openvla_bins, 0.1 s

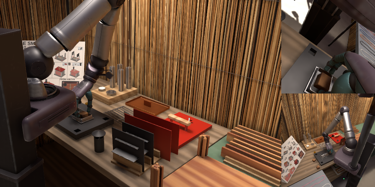R -249 79 1312, -1 92 39, -71 27 -65, 44, tips 15 17 124, 24 76 125, 6 77 125, -10 40 64, -22 40 58. Base. Camera 654, 2 -92 -39

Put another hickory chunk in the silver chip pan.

127 124 126 128 128 128 119 128 128 128 128 128 128 128 128 128 128 128 129 128 128 128 128 128 128
